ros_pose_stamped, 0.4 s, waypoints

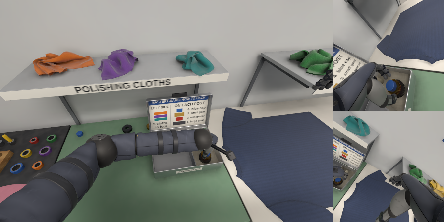R 428 -435 448, 0 0 -100, 100 0 0, 96, tips 15 -12 123, 21 106 124, 4 106 125, -13 107 122, -28 104 102. L 497 -190 86, 0 -1 -100, -81 59 0, 50, tips 15 -14 124, 23 -79 125, 6 -79 125, -10 -40 66, -22 -39 59. Head 0 43. Camera 133 0 679, 73 0 -68, 0 -100 0
right_pose: {position: {x: 0.4282, y: -0.4355, z: 0.4482}, orientation: {x: -0.707, y: -0.707, z: 0.000, w: 0.000}}
right_gripper: {position: 0.0960}
right_thumb: {thumb_x: 0.0149, thumb_y: -0.0120, thumb_z: 0.1231}
right_index: {index_x: 0.0211, index_y: 0.1056, index_z: 0.1242}
right_middle: {middle_x: 0.0039, middle_y: 0.1063, middle_z: 0.1253}
right_ring: {ring_x: -0.0125, ring_y: 0.1067, ring_z: 0.1216}
right_little: {little_x: -0.0282, little_y: 0.1044, little_z: 0.1022}
left_pose: {position: {x: 0.4973, y: -0.1895, z: 0.0858}, orientation: {x: 0.453, y: -0.892, z: 0.002, w: 0.003}}
left_gripper: {position: 0.0499}
left_thumb: {thumb_x: 0.0149, thumb_y: -0.0143, thumb_z: 0.1243}
left_index: {index_x: 0.0235, index_y: -0.0792, index_z: 0.1252}
left_middle: {middle_x: 0.0064, middle_y: -0.0792, middle_z: 0.1251}
left_ring: {ring_x: -0.0097, ring_y: -0.0404, ring_z: 0.0660}
left_little: {little_x: -0.0217, little_y: -0.0387, little_z: 0.0591}
head: {pan: 0.000, tilt: 0.750}

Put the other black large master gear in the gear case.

right_pose: {position: {x: 0.4282, y: -0.4354, z: 0.4482}, orientation: {x: -0.707, y: -0.707, z: 0.000, w: 0.000}}
left_pose: {position: {x: 0.4947, y: -0.1642, z: 0.1177}, orientation: {x: 0.459, y: -0.888, z: 0.004, w: -0.001}}
left_gripper: {position: 0.0717}
left_thumb: {thumb_x: 0.0150, thumb_y: -0.0037, thumb_z: 0.1243}
left_index: {index_x: 0.0234, index_y: -0.0903, index_z: 0.1251}
left_middle: {middle_x: 0.0064, middle_y: -0.0904, middle_z: 0.1250}
left_ring: {ring_x: -0.0097, ring_y: -0.0404, ring_z: 0.0662}
left_little: {little_x: -0.0214, little_y: -0.0388, little_z: 0.0590}
